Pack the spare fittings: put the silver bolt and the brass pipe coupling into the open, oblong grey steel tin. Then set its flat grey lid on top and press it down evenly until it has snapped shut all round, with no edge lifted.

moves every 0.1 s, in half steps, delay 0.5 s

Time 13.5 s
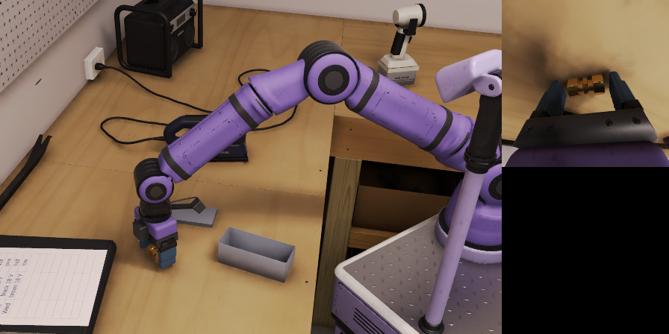C534 R455749523500600500562500422072e541642544

R504498499500500500490
R504498499500500500490
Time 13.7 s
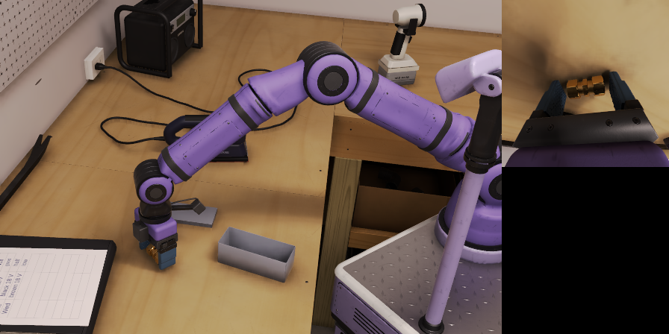C534 R455749523500600500562500422072e541642544

R502498499500500500490
hold
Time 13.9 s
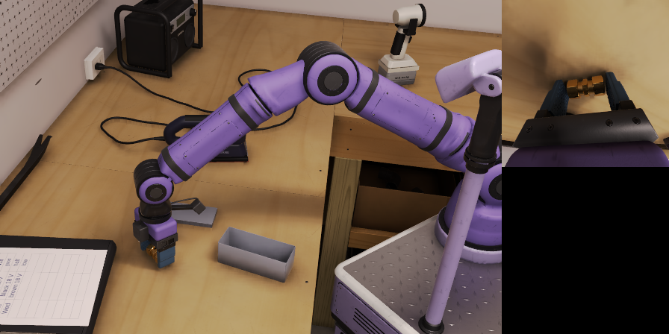C534 R455749523500600500562500422052e541642544

hold
hold
hold
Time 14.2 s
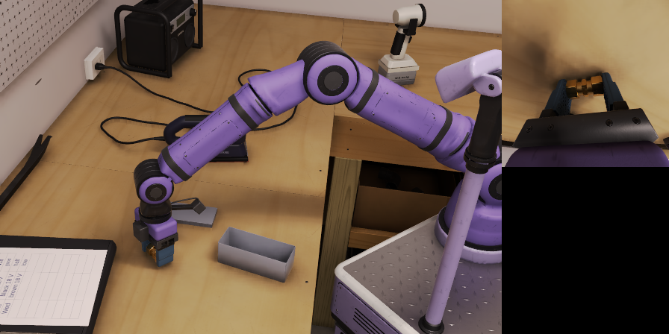C534 R455749523500600500562500422052e541642544

R504478499
R507456500
R520432500501494502500
R537422500500490500500
R560426498500482500500
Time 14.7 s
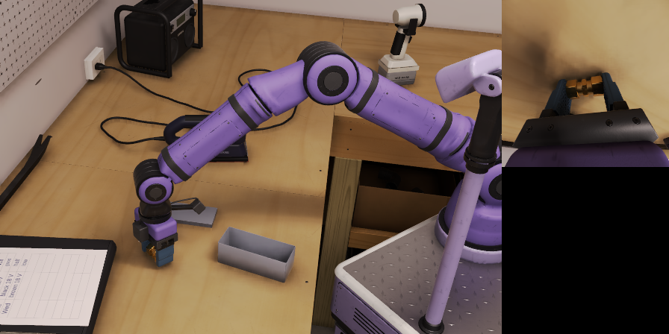C534 R455749523500600500562500422052e541642544

R579444500500476500500
R594464501500472500500
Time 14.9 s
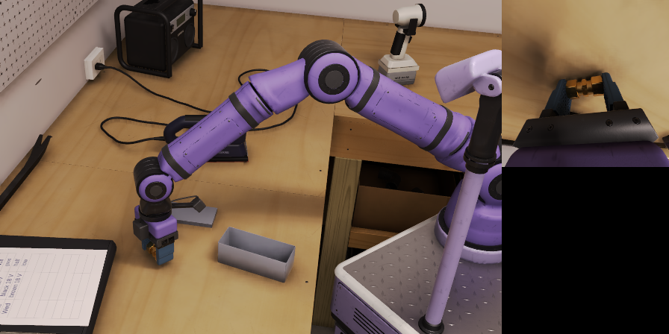C534 R456745523500600500562500422052e542639545

R600480502500470500500
R602492500502470499500
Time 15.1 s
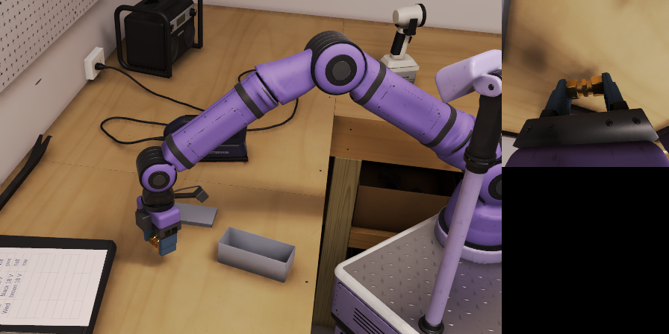C534 R459737523500600500565500424052e547633546

R600496502502470499500
R594500501500472500500
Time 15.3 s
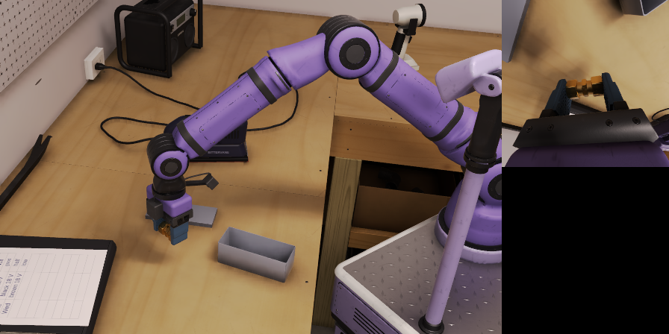C534 R470730523499600500573500432052e553624547

R583502499500476500500e543466501
R562506500500482500500
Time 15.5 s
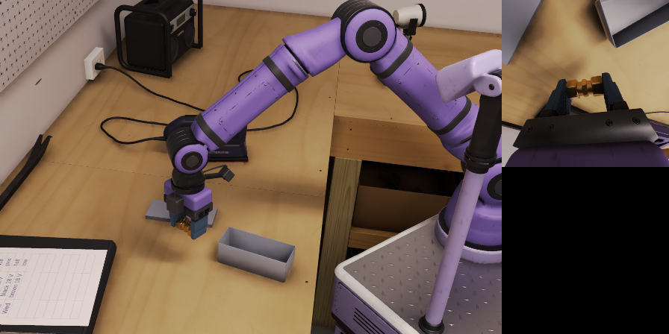C534 R478729523499600500579500439052e560617549

R539506499500488500500
R523506501
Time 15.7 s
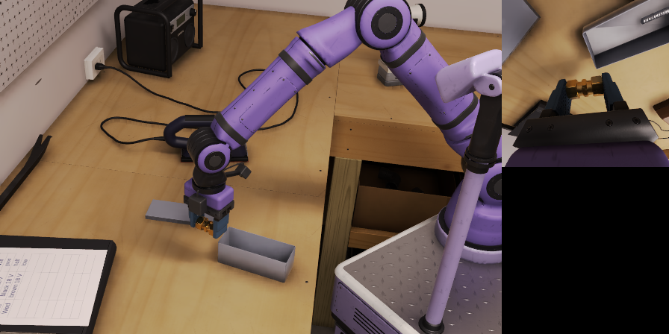C534 R489729523500600500586500448052e565612550

R512506499500498500500
hold
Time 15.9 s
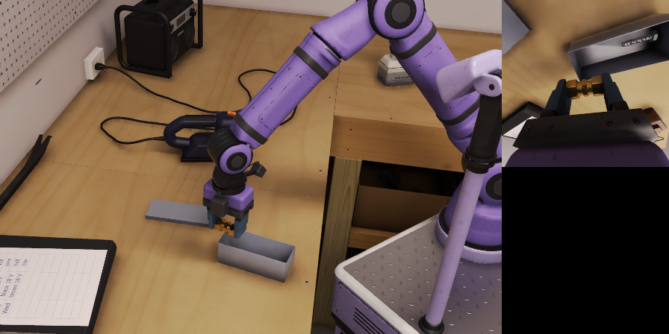C534 R498729523500600500590501457052e570607551

hold
hold
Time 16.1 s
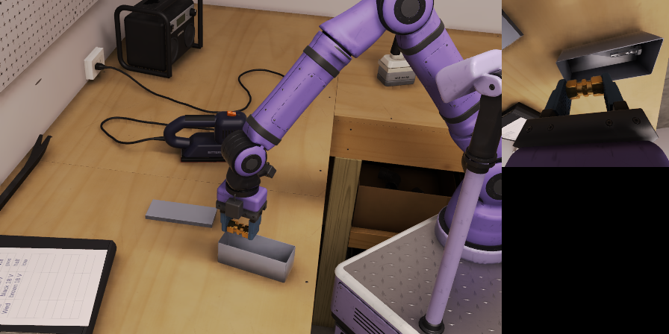C534 R502730523499600500592501461052e572606551

R502514499
R502532499502498499500
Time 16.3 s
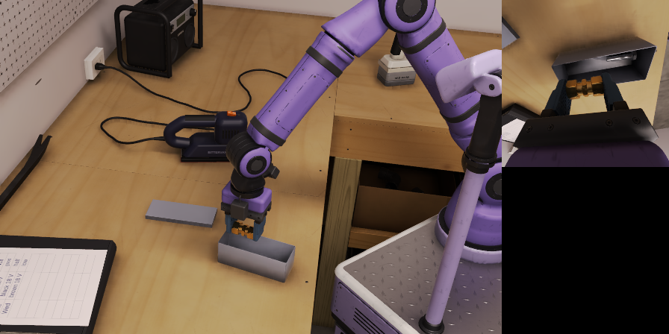C534 R504731523500600500592500462052e572606551

R502548499
R500554500
